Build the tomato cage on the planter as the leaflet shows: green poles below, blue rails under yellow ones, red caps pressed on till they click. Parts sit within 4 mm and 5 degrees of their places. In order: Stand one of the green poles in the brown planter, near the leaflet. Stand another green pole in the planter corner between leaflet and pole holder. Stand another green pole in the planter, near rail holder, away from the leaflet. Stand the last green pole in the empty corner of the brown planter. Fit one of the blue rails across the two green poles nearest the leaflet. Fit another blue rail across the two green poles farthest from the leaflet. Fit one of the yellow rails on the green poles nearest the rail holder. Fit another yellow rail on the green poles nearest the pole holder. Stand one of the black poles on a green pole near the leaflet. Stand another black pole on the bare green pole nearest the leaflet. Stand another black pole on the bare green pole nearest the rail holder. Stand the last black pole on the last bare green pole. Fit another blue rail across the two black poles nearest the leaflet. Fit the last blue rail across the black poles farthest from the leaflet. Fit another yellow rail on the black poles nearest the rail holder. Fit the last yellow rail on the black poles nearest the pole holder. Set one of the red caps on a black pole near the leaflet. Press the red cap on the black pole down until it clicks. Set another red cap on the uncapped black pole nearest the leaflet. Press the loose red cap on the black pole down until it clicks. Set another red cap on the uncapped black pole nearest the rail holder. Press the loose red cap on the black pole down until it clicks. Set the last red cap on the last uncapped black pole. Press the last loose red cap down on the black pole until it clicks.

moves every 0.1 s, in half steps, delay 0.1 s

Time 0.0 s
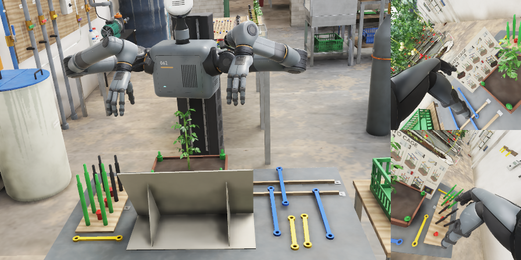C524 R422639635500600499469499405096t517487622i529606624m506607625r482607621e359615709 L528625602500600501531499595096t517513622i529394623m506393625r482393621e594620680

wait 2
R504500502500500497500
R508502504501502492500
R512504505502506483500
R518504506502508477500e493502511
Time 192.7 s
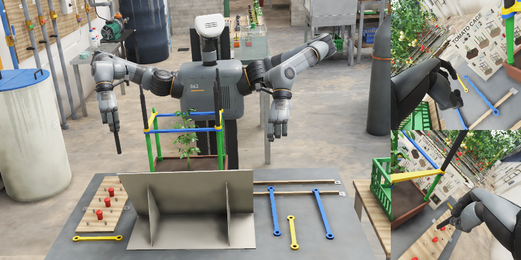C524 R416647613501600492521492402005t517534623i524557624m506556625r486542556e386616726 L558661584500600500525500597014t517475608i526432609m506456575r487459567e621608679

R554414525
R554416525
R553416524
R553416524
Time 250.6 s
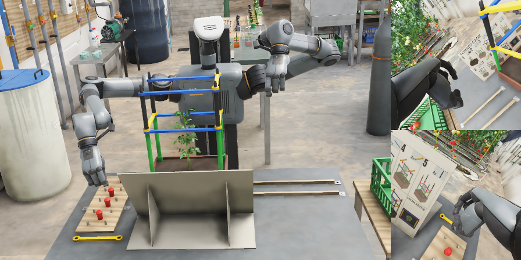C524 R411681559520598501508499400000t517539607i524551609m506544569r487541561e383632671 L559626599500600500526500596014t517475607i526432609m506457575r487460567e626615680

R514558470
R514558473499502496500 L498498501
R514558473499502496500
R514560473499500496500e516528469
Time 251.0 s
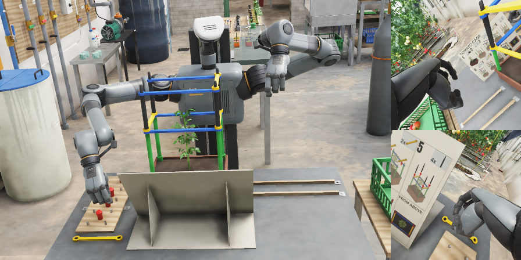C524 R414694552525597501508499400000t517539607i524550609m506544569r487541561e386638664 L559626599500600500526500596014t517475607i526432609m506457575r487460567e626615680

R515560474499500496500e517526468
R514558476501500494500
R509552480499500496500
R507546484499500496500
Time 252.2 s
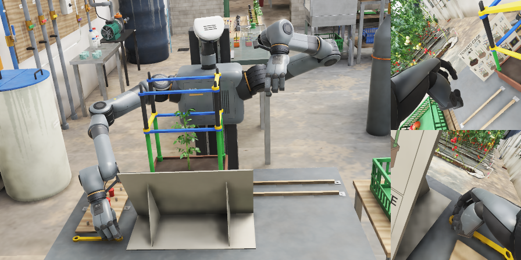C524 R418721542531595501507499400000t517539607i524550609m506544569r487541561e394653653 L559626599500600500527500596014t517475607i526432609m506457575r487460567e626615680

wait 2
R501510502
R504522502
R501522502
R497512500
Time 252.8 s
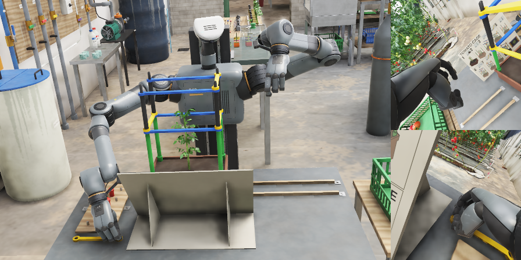C524 R419723542531595501507499400000t517539607i524550609m506544569r487541561e394654652 L559626600500600500527500596014t517475607i526432609m506457575r487460567e626615680

R491508495t501505498i500496497
R483508488t502512494i499489493
R475508482t503518490i499482487m500500498r500500498
R469508479i499483488m500500497
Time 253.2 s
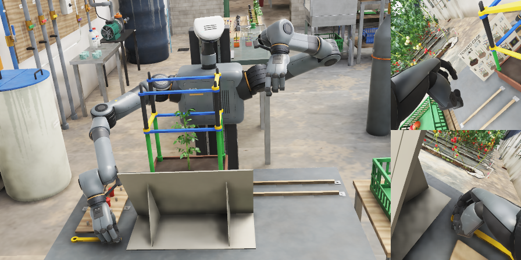C524 R417724541531595501507499400000t517540606i524550608m506544569r487541561e396655651 L559626600500600500527500596014t517475607i526432609m506457575r487460567e626615680

R472506482t503513493i499487491r500501497
R476504486t503510495i499490493m500500498
R486492493t503508497i499494496m500500499r500500499
R496480498t503509496i499493495m500500501r500499501e496484501
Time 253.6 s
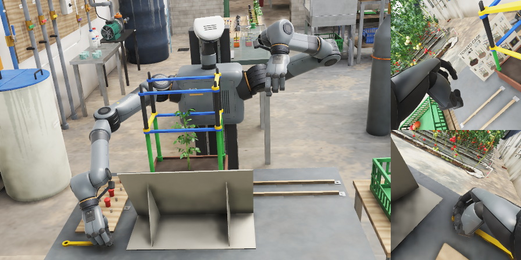C524 R411724537531595501507499400000t516541606i524548607m506544566r487542558e400657647 L559626600500600500527500596014t517475607i526432609m506457575r487460567e626615680

R500480500
R500490500 L501500502
hold
Rm500500498r500501499
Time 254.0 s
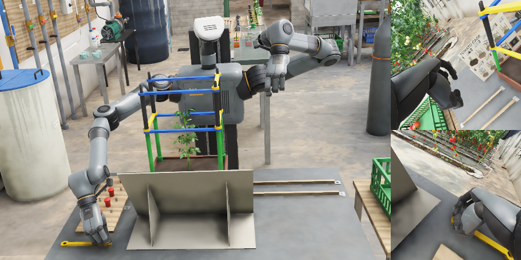C524 R411721537531595501507499400000t515541606i524548608m506544567r487541559e399655647 L559626600500600500527500596014t517475607i526432609m506457575r487460567e626615680

Rt503504498i500497497m500500497r500501497
Rt502500499i500500499
Rt501499500i500501500m500501499r500501499
R500498500i500501500m500500501r500500501
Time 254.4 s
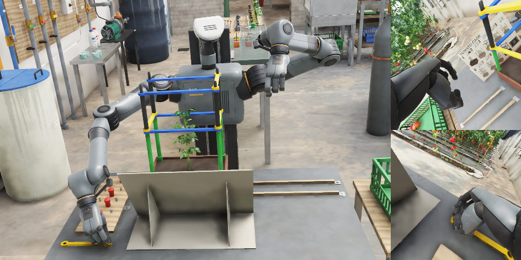C524 R411721537531595501507499400000t516541606i524549608m506544564r486542557e399655647 L559626599500600500527500596014t517475607i526432609m506457575r487460567e626615680

R498488501500502503500t500497500i500504500m500500503r500499503
R496478501499506506500t500490501i501512501m500499507r500498506
R487474503499512508500t500485502i501517501m500499508r500498507
R478476502499514511500t500487502i501514501m500500507r500498507
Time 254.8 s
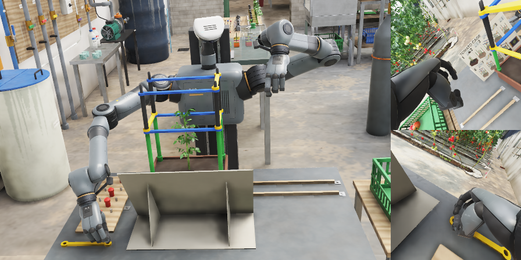C524 R410719537529596501505499400000t516536607i525555608m506544567r487541560e398653648 L559626599500600500527500596014t517475607i526432609m506457575r487460567e626615680

R470482504500516516500t501493500m500500504r500500505
R466488502500516516500
R464494504500516513500m500500501
R464498504502516512500
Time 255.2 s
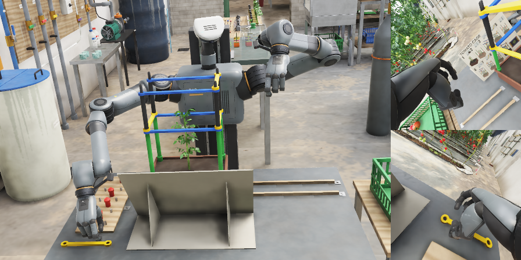C524 R404714537519598497494499400015t517524608i526568609m506543574r487540567e394648651 L559626599500600500527500596014t517475607i526432609m506457575r487460567e626615680

R463500502501516514500t500501500i500499500
R464502504501514514500
R464506504503514513500e502490499
R466510502503516513500
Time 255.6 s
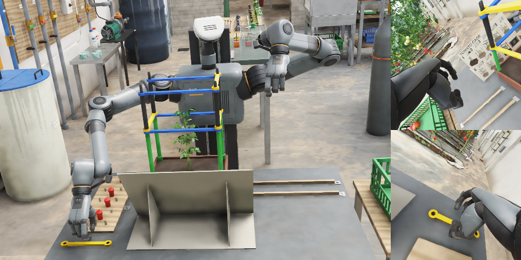C524 R396715538509600497482499402014t517525608i526568609m506544575r487541567e393647652 L559626599500600500527500596014t517475607i526432609m506457575r487460567e626615680

R477516501502512512500
R487524500502508509500
R493526501
R498522501501502502500
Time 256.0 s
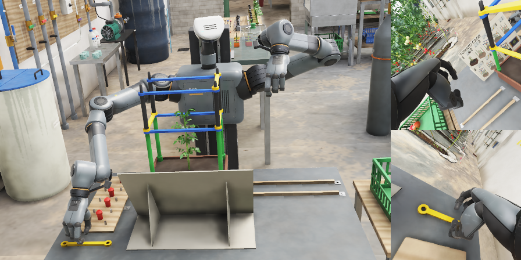C524 R390718539501600499473499404014t517525608i526568609m506544575r487541567e395647651 L559626599500600500527500596014t517475607i526432609m506457575r487460567e626615680

R501514502
hold
hold
hold
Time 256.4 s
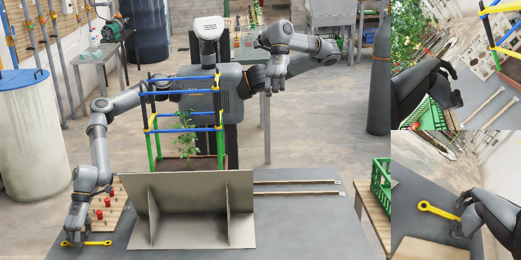C524 R390721539500600499473499404014t517525608i526568609m506544575r487541567e395649651 L559626599500600500527500596014t517475607i526432609m506457575r487460567e626615680

hold
R500516500t500504500i499495500
R500532500
R498526501i499494500
Rt500502500i499494500
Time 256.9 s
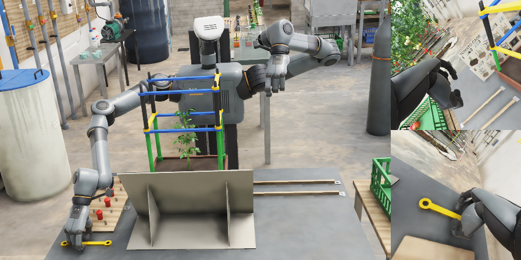C524 R390725539500600499473499404009t517528608i525563609m506544575r487541567e396651650 L559626599500600500527500596014t517475607i526432609m506457575r487460567e626615680

R500504503t500502500
Rt500502500i499495500
Rt500503500i499495500
Rt500499500i500499500
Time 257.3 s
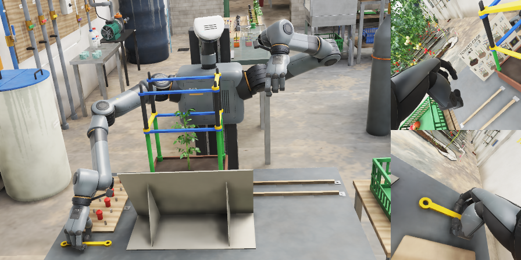C524 R390725539500600499473499404004t517530608i525558609m506544575r487541567e396651650 L559626600500600500527500596014t517475607i526432609m506457575r487460567e626615680

Rt501504498i500496497m500500499r500500498
Rt501509495i499492494m500500497r500500497
R500498500t502513494i499488492
R500490500i499489493m500500497r500500497
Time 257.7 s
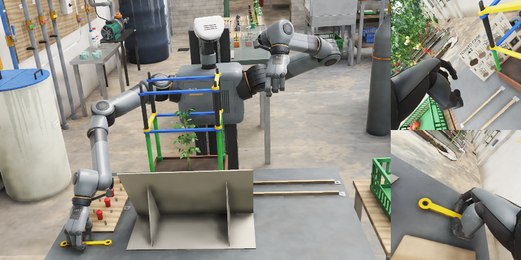C524 R390725539500600499473499404002t517531607i525556608m506544573r487541565e396651650 L559626599500600500527500596014t517475607i526432609m506457575r487460567e626615680

R500480500t502513495i499487493m500500497r500500497
R501476502m500500497r500500497
R500482500m500500497r500500497
Rm500500497r500500497
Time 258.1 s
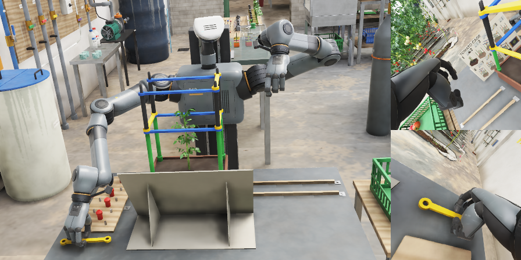C524 R390722539500600499473499404002t516532607i525556609m506544569r487541561e395650651 L559626599500600500527500596014t517475607i526432609m506457575r487460567e626615680

R500500500
Rm500500497r500501497
R501496502
R502480506500496500500
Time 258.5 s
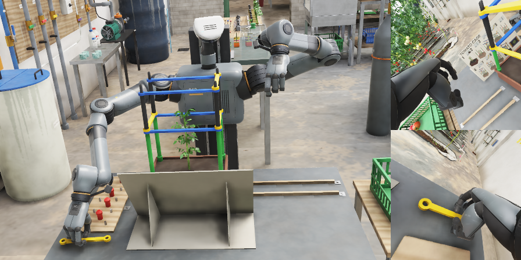C524 R390721539500600499473499404002t516532607i525556609m506544566r487541558e395649651 L559626599500600500527500596014t517475607i526432609m506457575r487460567e626615680

R502462512500490500500m500501498r500501499
R503444523500484500500
R509432536500478500500
R511422548500474500500e466444554
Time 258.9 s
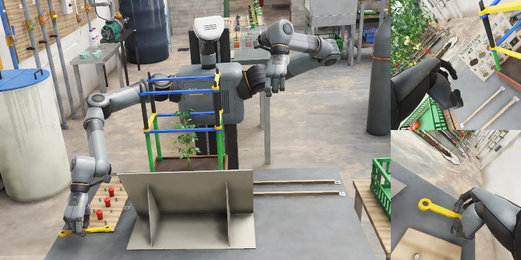C524 R391712543500600499481499402002t516532607i525556609m506545564r486542557e392645655 L559626599500600500527500596014t517475607i526432609m506457575r487460567e626615680

R513414557500472500500e467444561
R514410561500470500500e471448565
R512414562502470499500
R514414564500470497500
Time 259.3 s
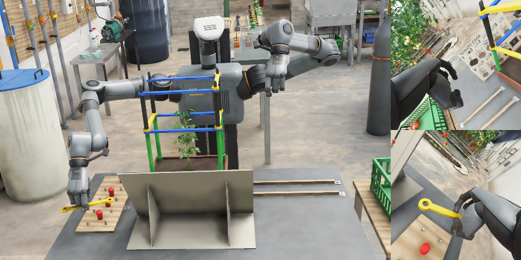C524 R393694555499600498502498400002t516532607i525556609m506545564r486542557e385634667 L559626599500600500527500596014t517475607i526432609m506457575r487460567e626615680

R515416563502470499500
R518414563502468499500
R521412560502468499500
R526412559502470499500
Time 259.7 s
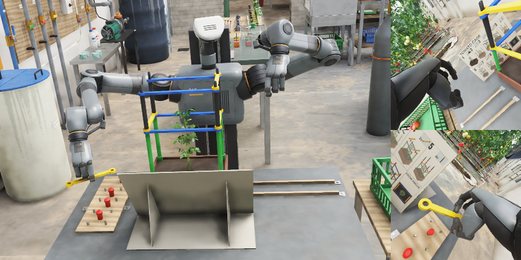C524 R397675568500600497525497403002t516532607i525556609m506545564r486542557e381626681 L559626599500600500527500596014t517475607i526432609m506457575r487460567e626615680

R529412557502470499500
R532412554500470497500
R535412552499470498500
R539412551500470500500
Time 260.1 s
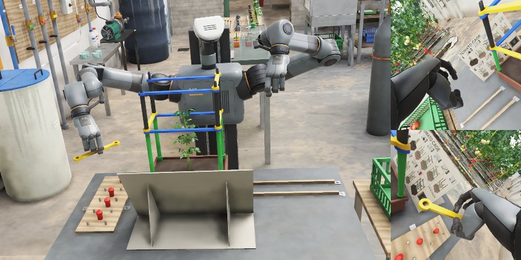C524 R403656580500600496545497411002t516532607i525556609m506545564r486542557e381621690 L559626599500600500527500596014t517475607i526432609m506457575r487460567e626615680

R544414547502470499500
R548414543502468499500
R550414539502468499500
R555414535502470499500
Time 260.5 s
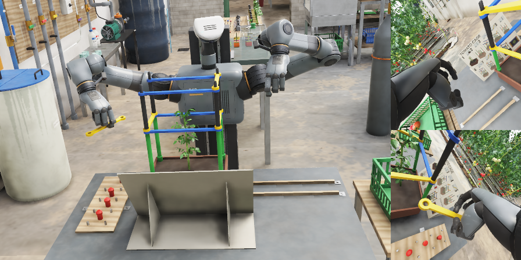C524 R413638590501600496564497424002t516532607i525556609m506545564r486542557e382618693 L559626599500600500527500596014t517475607i526432609m506457575r487460567e626615680

R559414534500470500500
R561416533499470498500t504513495i499487491e510482471
R562418532500470497500e513480466
R564420530502470499500e517480458
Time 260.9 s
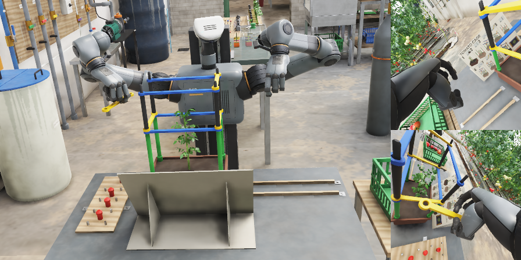C524 R426619598502600496580496440002t516532607i525556609m506545564r486542557e383615688 L559626599500600500527500596014t517475607i526432609m506457575r487460567e626615680

R564422530500470500500
R564422530500472500500
R564428530500472500500
R558450527499476498500
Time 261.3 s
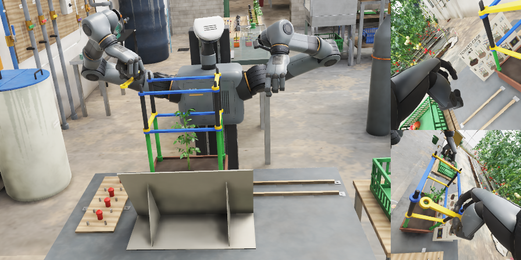C524 R440602605503600496591496459002t517532607i525556609m506545564r486542557e387611679 L559626599500600500527500596014t517475607i526432609m506457575r487460567e626615680

R550476523500480497500
R527508514502488499500
R508530506
R498526501
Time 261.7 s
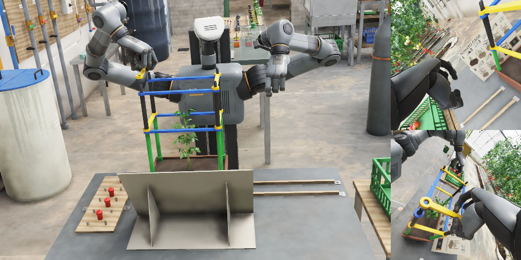C524 R449600609503600497596496471002t517532607i525556609m506545564r486542557e390609673 L559626599500600500527500596014t517475607i526432609m506457575r487460567e626615680

hold
hold
hold
hold
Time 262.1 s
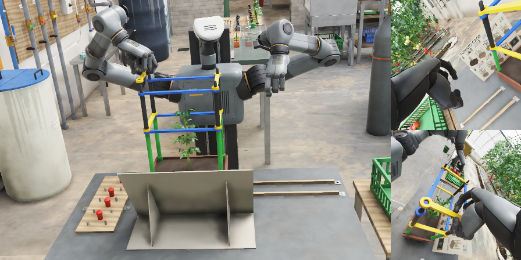C524 R449602609504600497595496471002t517532607i525556609m506545564r486542557e389610675 L559626599500600500527500596014t517475607i526432609m506457575r487460567e626615680

hold
R500508500499498498500
R500516500499496496500
R500516500500496497500
R500514500
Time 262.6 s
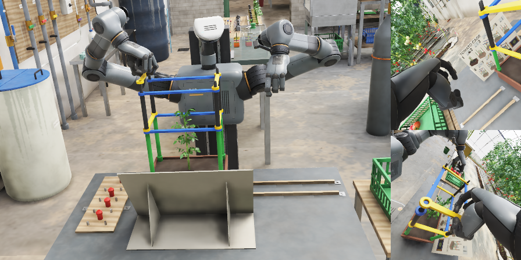C524 R449604609505600496596494472002t517532607i525556609m506545564r486542557e388611676 L559626599500600500527500596014t517475607i526432609m506457575r487460567e626615680

R501512502
R501510502
R498508501
R497506500
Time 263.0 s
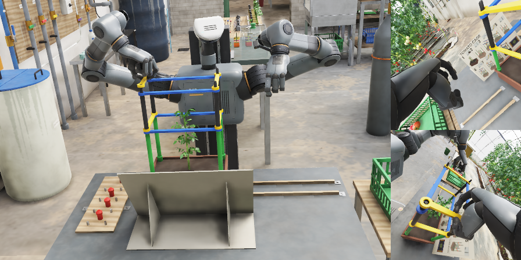C524 R449606609505600496596494473002t517532607i525556609m506545564r486542557e388612677 L559626599500600500527500596014t517475607i526432609m506457575r487460567e626615680

hold
hold
hold
R501510502
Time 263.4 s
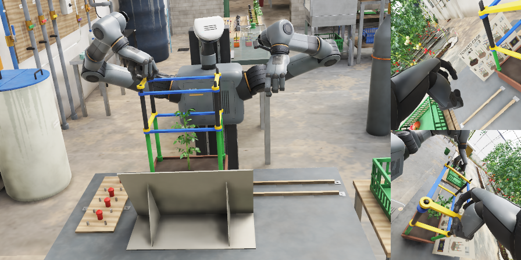C524 R449607609505600496596494473002t517532607i525556609m506545564r486542557e387612677 L559626599500600500527500596014t517475607i526432609m506457575r487460567e626615680

R501520502
R500522500
R500520500
R500512500
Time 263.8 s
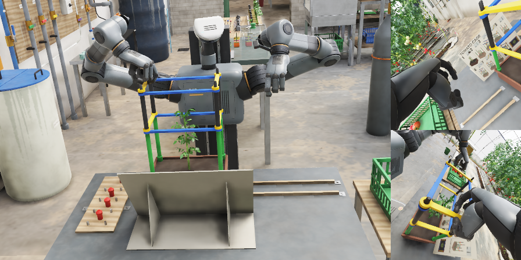C524 R449611609505600497596494473002t517532607i525556609m506545564r486542557e387613679 L559626599500600500527500596014t517475607i526432609m506457575r487460567e626615680

R500504500
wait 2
Rt501506498i499493496
Rt500500501i500499500
Rt500499500i500501500
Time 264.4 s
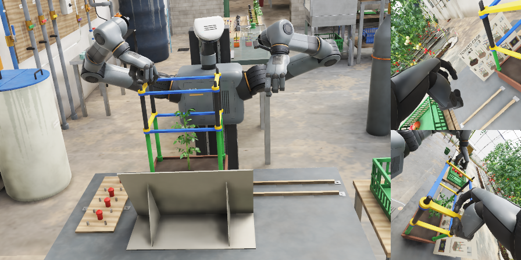C524 R449612609505600496596494473002t517532607i525556609m506545564r486542557e386613679 L559626600500600500527500596014t517475607i526432609m506457575r487460567e626615680

Rt500498500i500502500
Rt500498500i500502500
Rt500497500i500503500
Rt500492501i501510500m500499504r500499504
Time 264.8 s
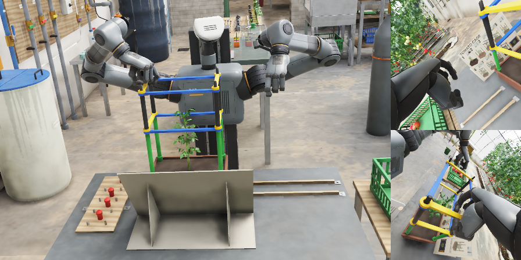C524 R449612609505600496596494473006t517529608i525558609m506545564r486542557e386613679 L559626599500600500527500596014t517475607i526432609m506457575r487460567e626615680

Rt501495500m500499507r500499505
Rt501498500m500498507r500499505
Ri500502500m500500506r500499505
Rm500500505r500499505
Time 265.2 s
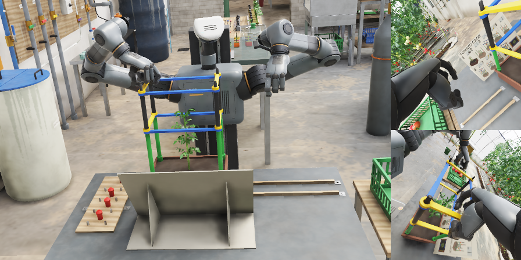C524 R449612609505600496596494473015t517524608i526568609m506543571r487541562e386613679 L559626599500600500527500596014t517475607i526432609m506457575r487460567e626615680

R500498500t500501500m500501503
hold
Rm500500501r500500501
R500488500e503490500
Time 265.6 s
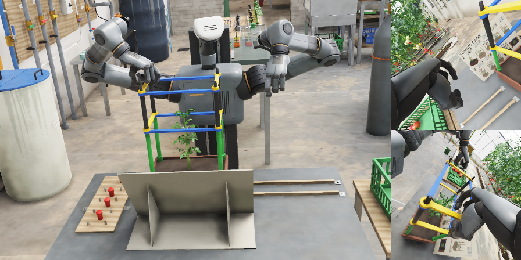C524 R449612609505600496596494473014t518525608i526568609m506544574r487540566e386613679 L559626599500600500527500596014t517475607i526432609m506457575r487460567e626615680

R498466501
R483458511500502500500
R456470528500506500500
R435492543500510500500
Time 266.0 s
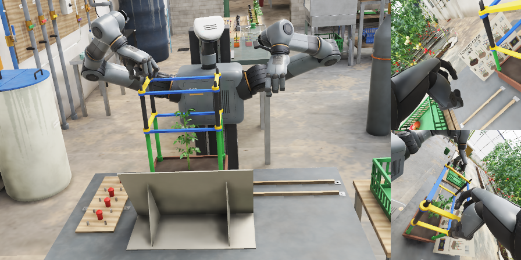C524 R447606610505600496596494472014t517525608i526568609m506543575r487540567e387611679 L559626599500600500527500596014t517475607i526432609m506457575r487460567e626615680

R423518551502510499500
R426540548503510500500
R432558543501510502500
R441568538501510502500
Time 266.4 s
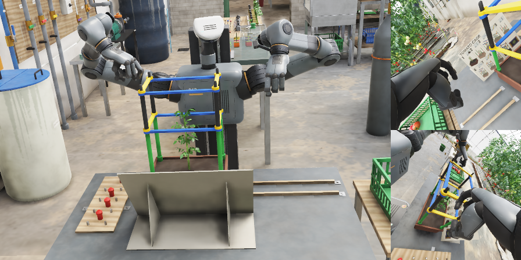C524 R431611621505600496593494464014t517525608i526568609m506543575r487540567e383614695 L559626600500600500527500596014t517475607i526432609m506457575r487460567e626615680

R447574536502510499500
R450580534502510499500e512514584
R453584531501510502500
R458586527501510502500
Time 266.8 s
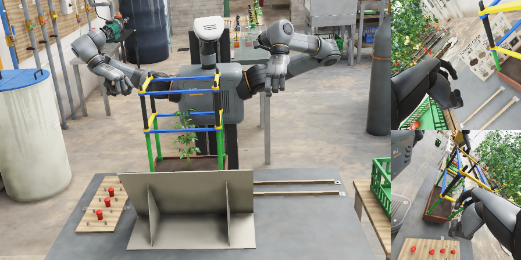C524 R419628629505600497590494457014t517525608i526568609m506543575r487540567e385617716 L559626600500600500527500596014t517475607i526432609m506457575r487460567e626615680

R460588527502512499500
R463588525502510499500
R467586522500510500500
R476580518501510502500
